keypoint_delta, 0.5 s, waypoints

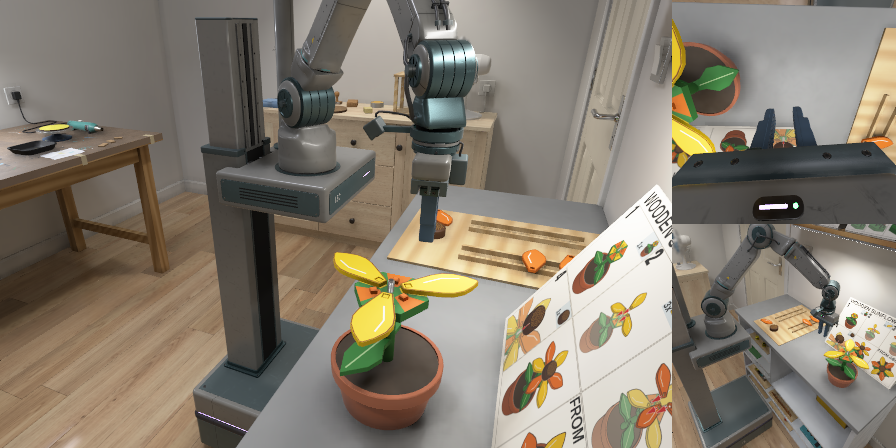R 137 278 593, 1 100 0, 28 0 96, 22. Base. Camera 460, 0 41 91, 100 0 0

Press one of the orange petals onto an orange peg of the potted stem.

R538529620483501499518501502 B500500500
